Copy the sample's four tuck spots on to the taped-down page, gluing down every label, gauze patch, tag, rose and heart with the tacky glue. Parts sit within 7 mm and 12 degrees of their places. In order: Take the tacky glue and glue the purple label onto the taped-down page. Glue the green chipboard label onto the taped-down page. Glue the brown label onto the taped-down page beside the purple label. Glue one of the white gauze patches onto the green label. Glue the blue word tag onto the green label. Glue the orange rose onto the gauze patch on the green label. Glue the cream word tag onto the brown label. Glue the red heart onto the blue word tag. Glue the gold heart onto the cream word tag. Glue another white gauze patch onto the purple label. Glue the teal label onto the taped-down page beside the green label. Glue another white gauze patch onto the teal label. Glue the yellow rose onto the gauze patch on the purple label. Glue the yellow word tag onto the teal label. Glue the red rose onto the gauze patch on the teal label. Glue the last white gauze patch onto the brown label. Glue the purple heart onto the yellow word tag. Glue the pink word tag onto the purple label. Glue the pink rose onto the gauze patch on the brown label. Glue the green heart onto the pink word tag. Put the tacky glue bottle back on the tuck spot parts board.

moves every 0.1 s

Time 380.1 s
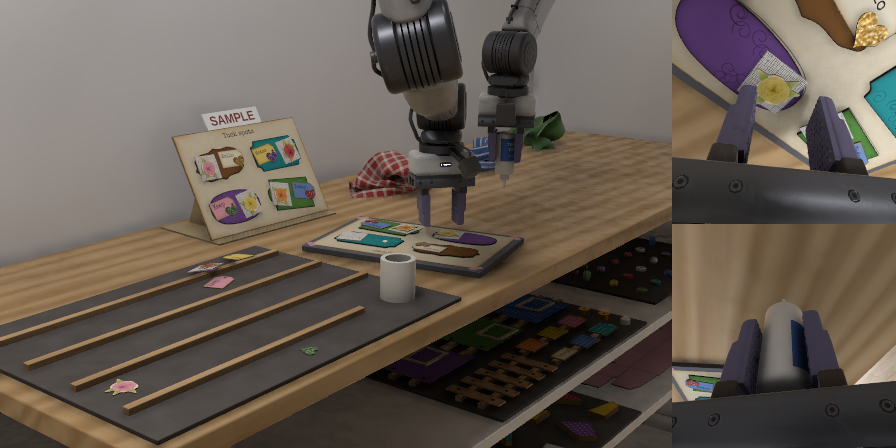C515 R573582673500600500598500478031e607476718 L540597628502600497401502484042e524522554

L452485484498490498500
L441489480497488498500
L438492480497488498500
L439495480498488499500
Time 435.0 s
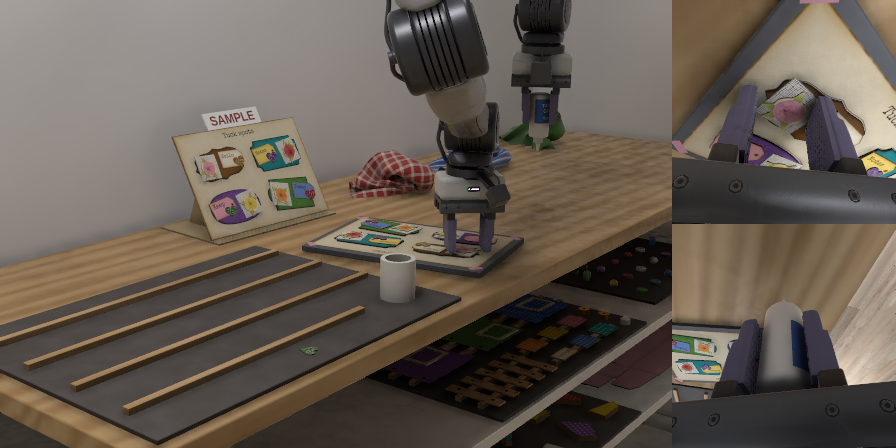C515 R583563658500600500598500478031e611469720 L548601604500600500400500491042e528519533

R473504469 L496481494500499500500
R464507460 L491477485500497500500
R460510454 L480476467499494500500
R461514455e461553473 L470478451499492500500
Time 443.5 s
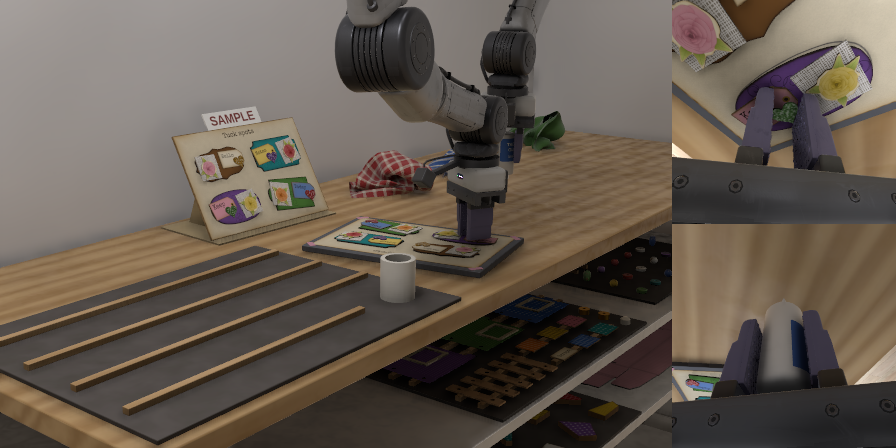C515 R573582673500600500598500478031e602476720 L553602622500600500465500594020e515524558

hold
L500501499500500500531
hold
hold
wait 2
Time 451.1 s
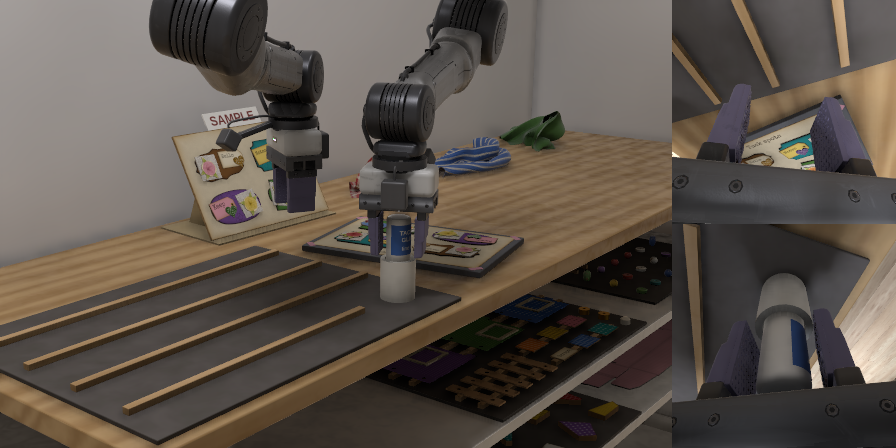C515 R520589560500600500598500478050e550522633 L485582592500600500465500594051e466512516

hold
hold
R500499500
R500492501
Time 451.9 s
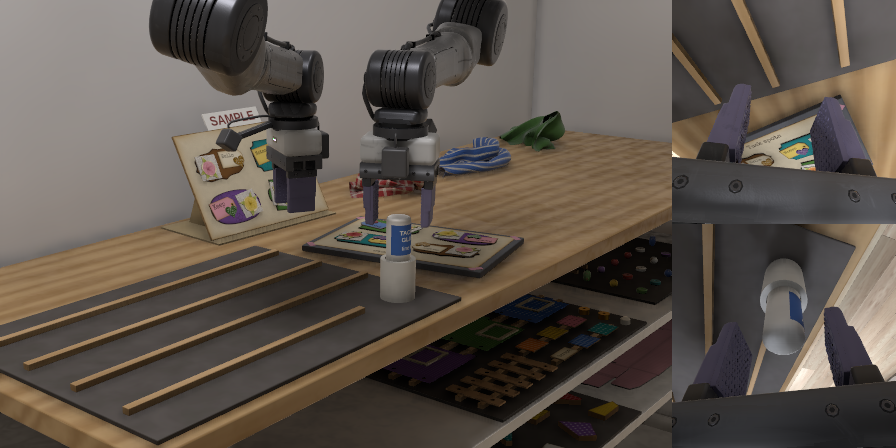C515 R520577560500600500598500478060e551523635 L485582592500600500465500594051e466512516

R505453510
R512461520
R517474528
R519486532
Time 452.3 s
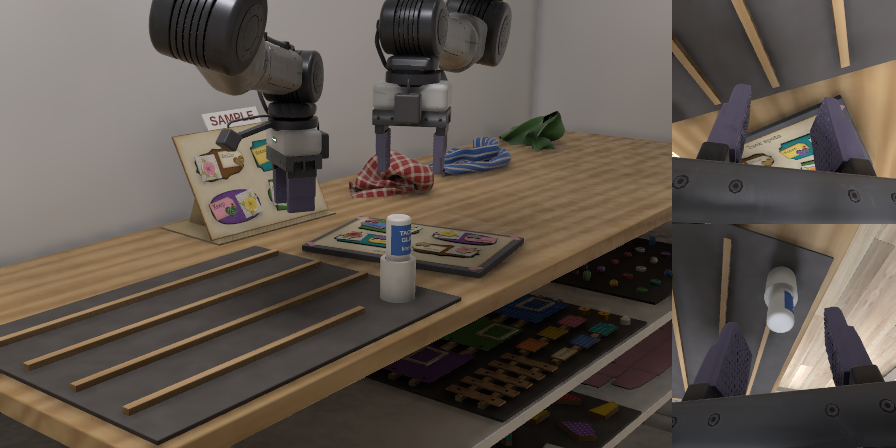C515 R525563569500600500598500478060e554524643 L485582592500600500465500594051e466512516

R517492529e510501529
R510497518
R504499508
hold
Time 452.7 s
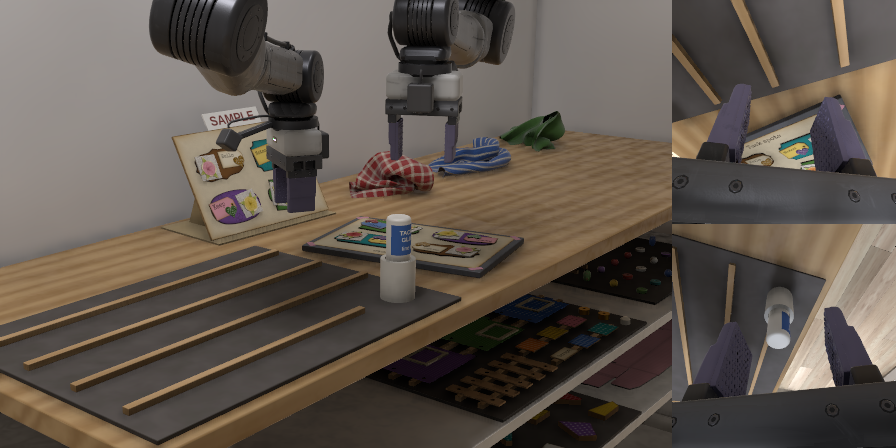C515 R529561575500600500598500478060e557524651 L485582592500600500465500594051e466512516

hold
hold
hold
hold
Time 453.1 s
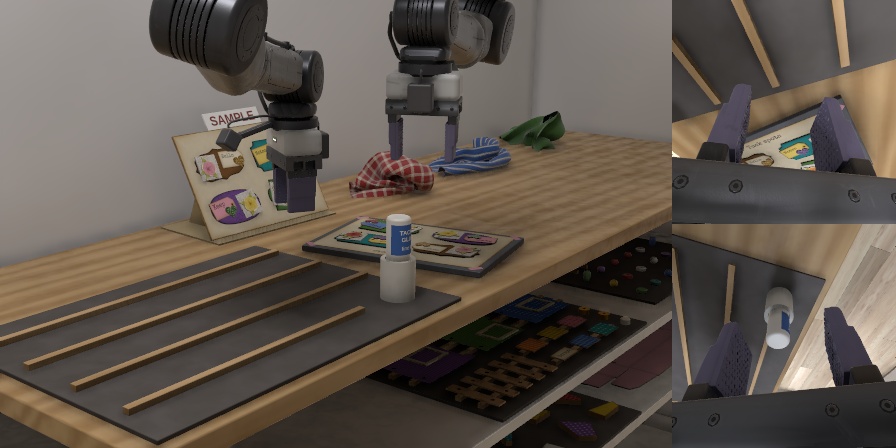C515 R529561575500600500598500478060e557524651 L485582592500600500465500594051e466512516

hold
hold
hold
hold
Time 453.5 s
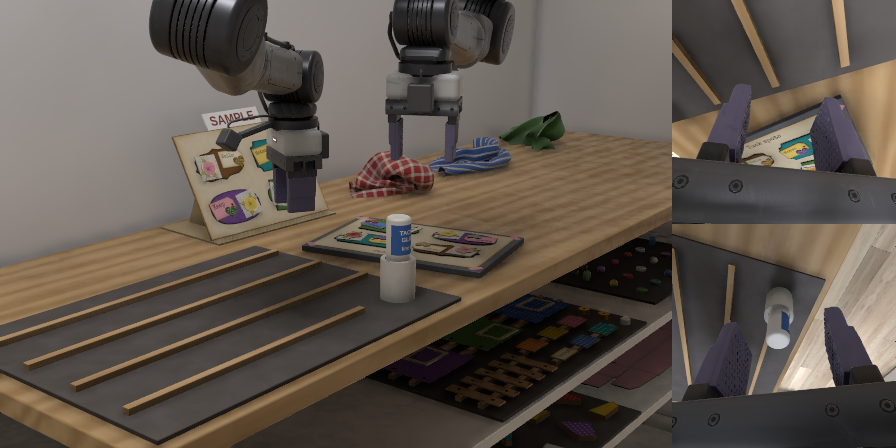C515 R529561575500600500598500478060e557524651 L485582592500600500465500594051e466512516

done
